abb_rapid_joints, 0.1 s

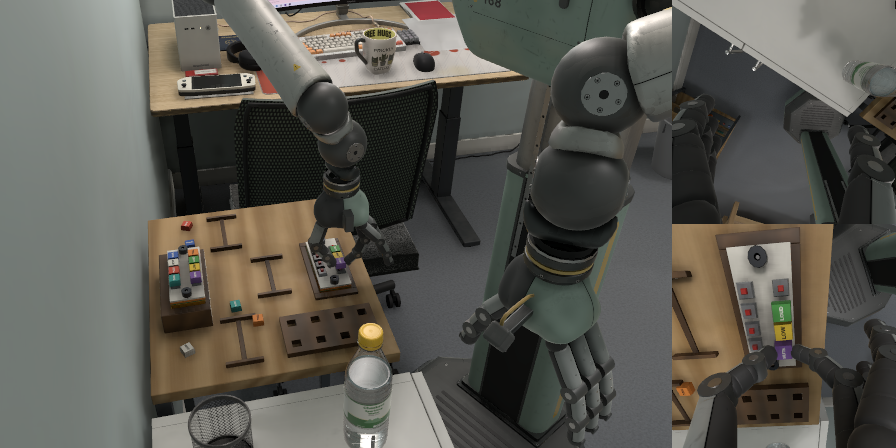R joints 79 34 -122 121 -60 -27 20, 330 -156 868, 0 0 -100, -89 46 0, 12, tips 0 -16 145, 23 82 143, 0 14 147, -23 82 142. L joints -51 133 38 114 -61 15 -120, 484 309 1094, 0 0 -100, 0 -100 0, 126, tips 0 76 145, 23 -74 147, 0 -74 147, -23 -74 147. Torso joints 871. Camera 935 525 1629, -53 -60 -60, -76 65 1
T_ROB_R: MoveAbsJ [78.8,33.6,-122.3,120.8,-60.1,-27.4,20.1], vmax, fine, tool0;
T_ROB_R: g_MoveTo 12.4;
T_ROB_R: Set_thumb [0.0,-15.8,145.0];
T_ROB_R: Set_index [23.0,82.3,142.8];
T_ROB_R: Set_middle [0.0,14.3,146.6];
T_ROB_R: Set_ring [-23.0,82.4,142.4];
T_ROB_L: MoveAbsJ [-50.5,133.3,38.3,114.2,-60.7,15.4,-120.5], vmax, fine, tool0;
T_ROB_L: g_MoveTo 126.1;
T_ROB_L: Set_thumb [0.0,75.7,144.9];
T_ROB_L: Set_index [23.0,-74.1,146.5];
T_ROB_L: Set_middle [0.0,-74.1,146.5];
T_ROB_L: Set_ring [-23.0,-74.1,146.5];
Set_torso [871.3];

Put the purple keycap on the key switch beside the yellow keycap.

T_ROB_R: MoveAbsJ [78.2,33.4,-122.4,120.1,-59.6,-27.6,19.5], vmax, fine, tool0;
T_ROB_R: g_MoveTo 0.3;
T_ROB_R: Set_thumb [0.0,-10.2,143.2];
T_ROB_R: Set_index [23.0,82.7,143.0];
T_ROB_R: Set_middle [0.0,5.8,143.7];
T_ROB_R: Set_ring [-23.0,82.5,142.3];
